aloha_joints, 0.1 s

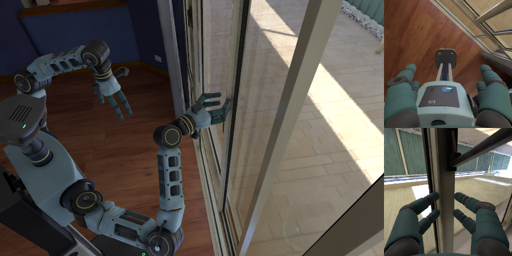R joints 78 70 -33 113 -133 65 129, 564 -369 1467, 100 -7 -3, 7 100 1, 26, tips 19 -23 131, 19 19 131, -19 17 130, -19 -24 131. L joints 159 -5 -118 58 -16 107 -35, 343 -46 1401, 0 0 -100, 0 -100 0, 112, tips 19 66 131, 19 -66 131, -19 -66 131, -19 66 131. Torso joints 769. Camera 89 -748 2015, 45 50 -74, 71 -70 -5
[2.781, -0.086, -2.067, 1.009, -0.287, 1.870, -0.603, 1.00, 0.019, 0.066, 0.131, 0.019, -0.066, 0.131, -0.019, -0.066, 0.131, -0.019, 0.066, 0.131, 1.365, 1.215, -0.573, 1.965, -2.327, 1.126, 2.252, 0.23, 0.019, -0.023, 0.131, 0.019, 0.019, 0.131, -0.019, 0.017, 0.130, -0.019, -0.024, 0.131, 0.769]

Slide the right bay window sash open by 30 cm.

[2.781, -0.082, -2.069, 1.013, -0.288, 1.868, -0.604, 1.00, 0.019, 0.066, 0.131, 0.019, -0.066, 0.131, -0.019, -0.066, 0.131, -0.019, 0.066, 0.131, 1.352, 1.261, -0.550, 2.015, -2.288, 1.133, 2.268, 0.24, 0.019, -0.024, 0.131, 0.019, 0.018, 0.131, -0.019, 0.017, 0.131, -0.019, -0.025, 0.131, 0.769]
